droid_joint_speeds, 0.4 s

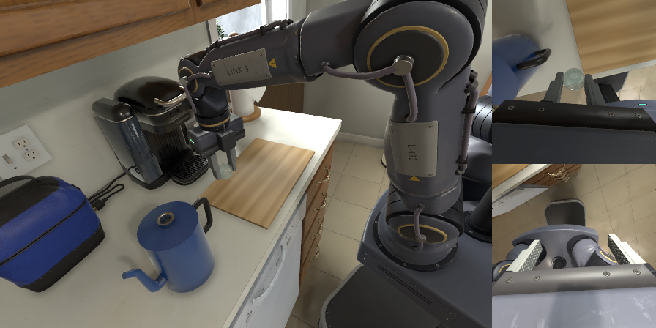R joints -53 -3 -7 94 -14 103 45, 268 -115 345, 0 0 -100, 0 -100 0, 110. L joints 24 8 7 90 -21 76 -14, 400 407 193, 0 0 -100, -1 -100 0, 34. Torso joints 547. Base. Camera 2 613 549, 65 -44 -62, -62 -77 -11

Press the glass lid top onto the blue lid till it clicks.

[0.00, 0.00, 0.00, 0.00, 0.00, 0.00, 0.00, 0.00, 0.32, 0.12, -0.20, -0.54, 0.12, 0.23, -0.65, 1.00, 0.000, 0.000, 0.000, 0.000]
